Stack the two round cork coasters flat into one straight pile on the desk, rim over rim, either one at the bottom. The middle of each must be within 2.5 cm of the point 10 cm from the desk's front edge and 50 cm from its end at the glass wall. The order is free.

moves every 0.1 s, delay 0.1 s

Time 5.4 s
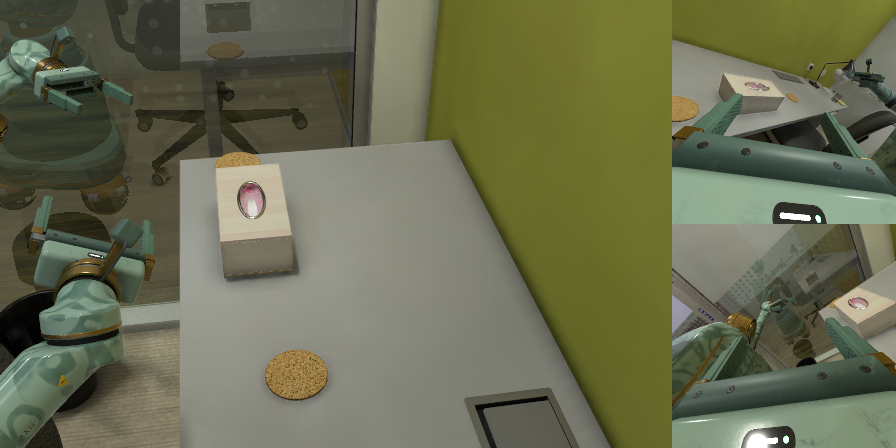C538 R428645432481507598590542515110e402645315 L396671548582506443447471420110e305688527

hold
L501501500
L504505500500501503500e503502503
R499499500 L510513500501502507500e508503508
R499499500 L517522500502502511500e514505513
L523530500503502516500e520507517
L528536502505502520500e525508521
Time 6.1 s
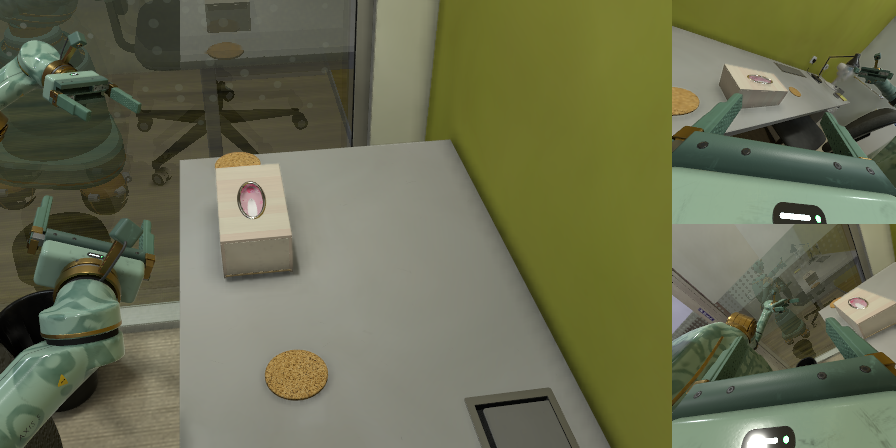C538 R427645432481507598590542515110e402645315 L401678548579516441449466421110e310691532

L532539505507501522500e530506524
L534540509510498524500e534505525
L535538514513495525500e537502526
L535534520515492525500e539499526
L535527526517488523500e540496525
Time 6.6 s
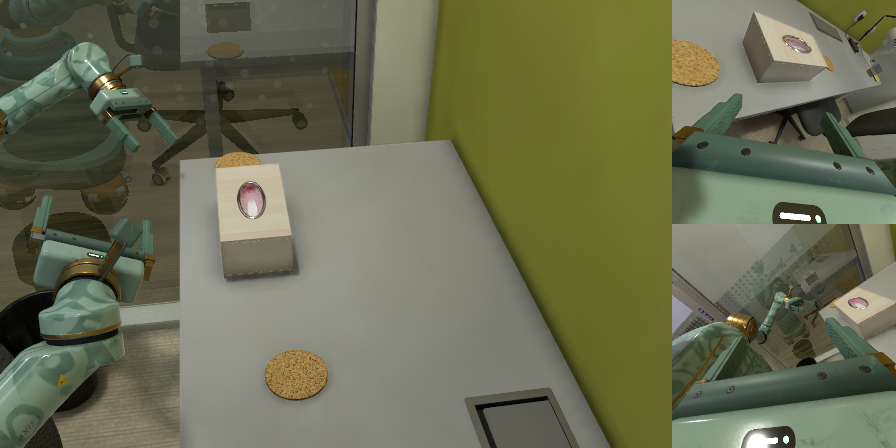C538 R428645432481507598590542515110e402645315 L419699552565556448467460415110e328693546

L533518531519485520500e539493522
L530509534520484517500e537491520
L527501535519483513500e533489517
L523495533518484509500e528489514
L519490529516486505500e522489511
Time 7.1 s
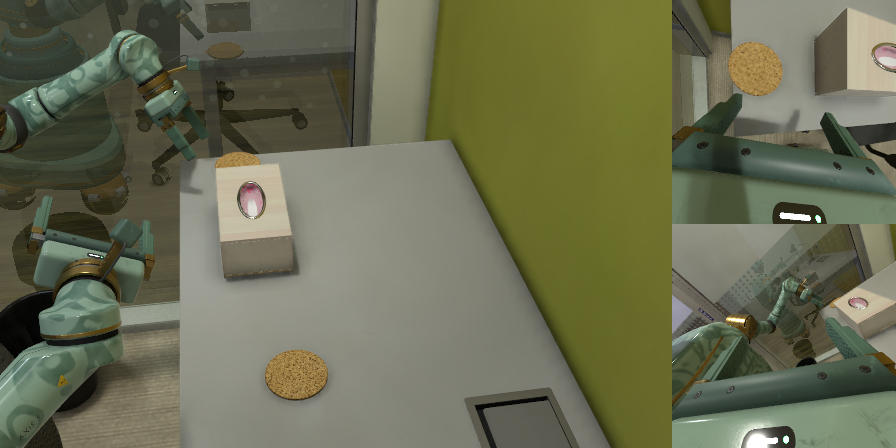C538 R428645432481507598590542515110e402645315 L435706569550585486502483401110e346688556

L513490523513488503500e516492508
L509492515509492501500e511494505
L504495507505496500500e505497502
L501497503e502499500
hold
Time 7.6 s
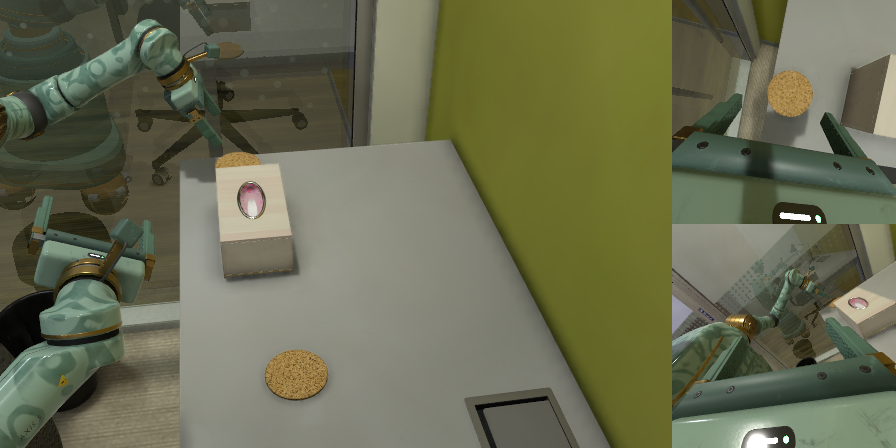C538 R428645432481507598590542515110e402645315 L440702578546588508517500401110e351685558

hold
hold
L502503498
L506508497e501497502
L513515496e503493504
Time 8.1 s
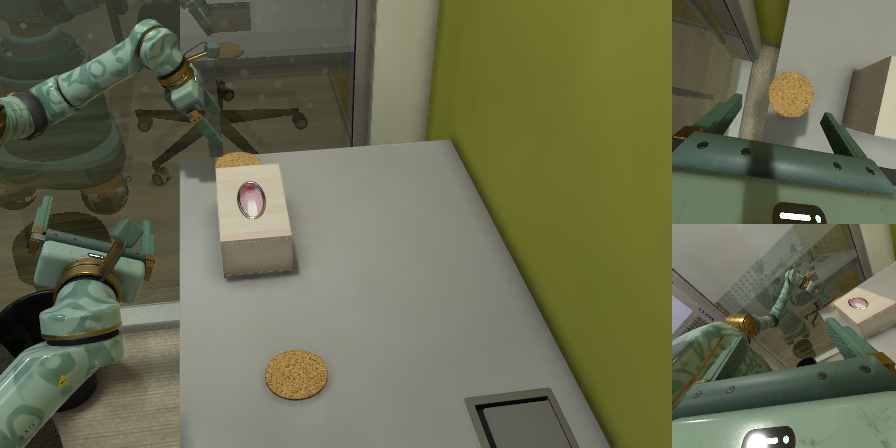C538 R428645432481507598590542515110e402645315 L441703578546588508517500401110e352685559

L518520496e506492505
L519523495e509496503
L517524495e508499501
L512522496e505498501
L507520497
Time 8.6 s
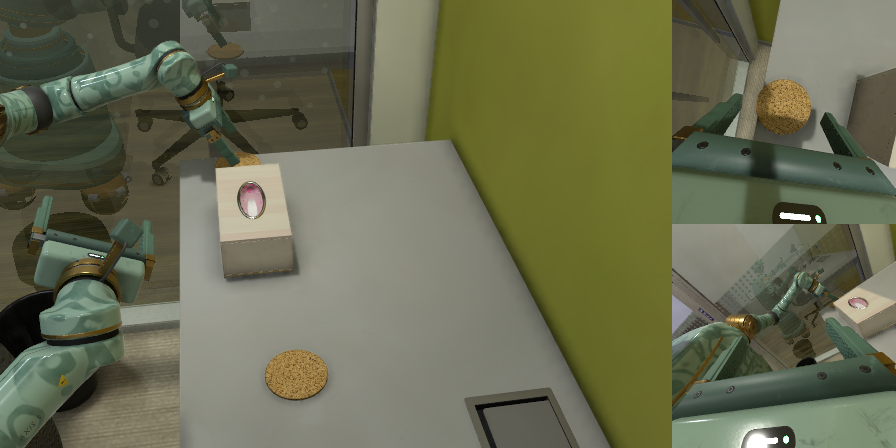C538 R428645432481507598590542515110e402645315 L450715576546588509517501402110e355682560

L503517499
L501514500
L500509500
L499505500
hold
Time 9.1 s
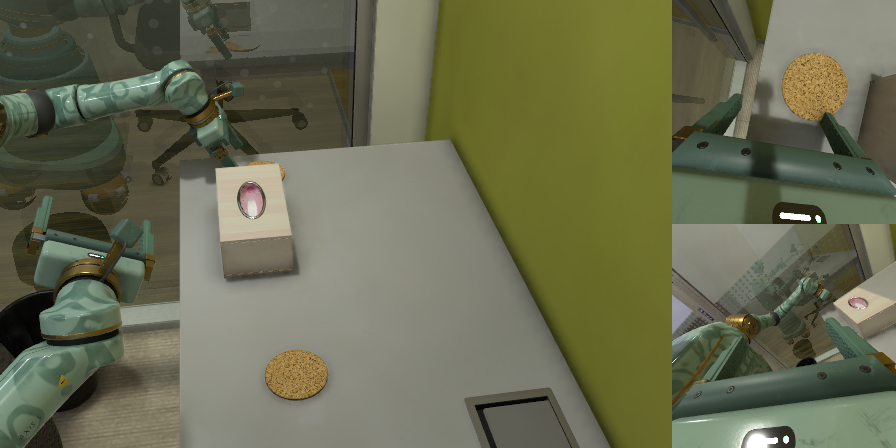C538 R428645432481507598590542515110e402645315 L451722575546588509518500402110e355685559

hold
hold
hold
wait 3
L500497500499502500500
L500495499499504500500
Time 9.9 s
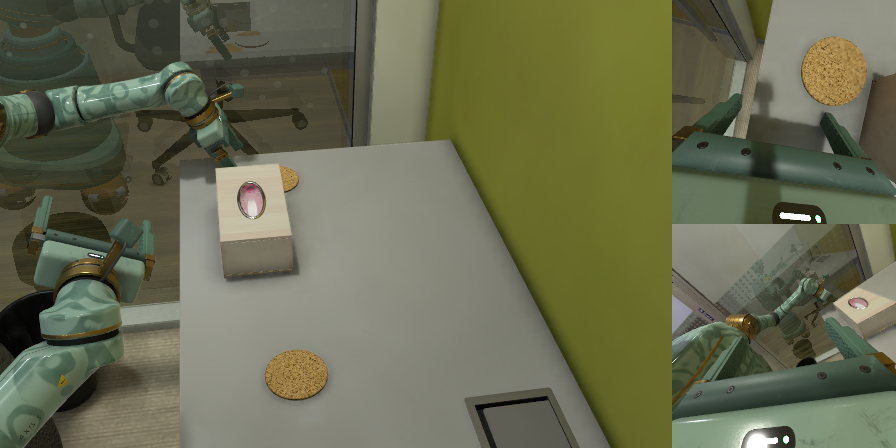C538 R428645432481507598590542515110e402645315 L451722575546588507516500401110e355684559

L501491498500508500500
L502488497501512500500
L505486496500515500500
L508486494500516500500
L512487493500517500500
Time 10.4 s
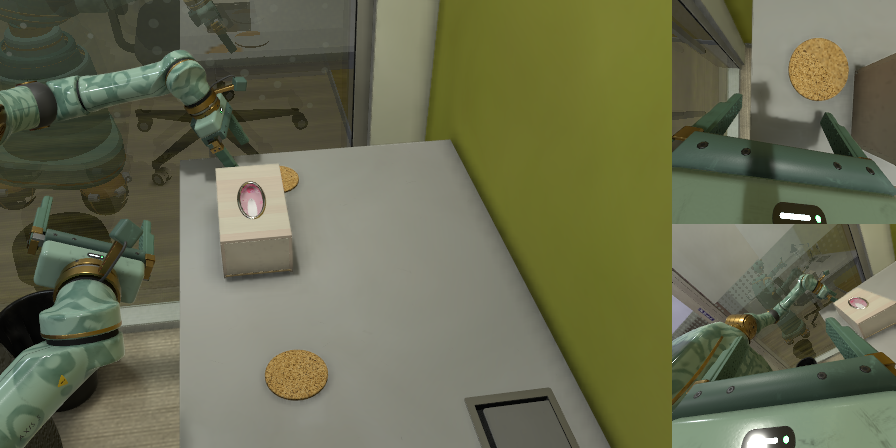C538 R428645432481507598590542515110e402645315 L453716573547588498495500400110e357680562

L513490492500517501500
L514493491500517501500
L515494490500518500500
L515496490500518500500
L515498491500517500500
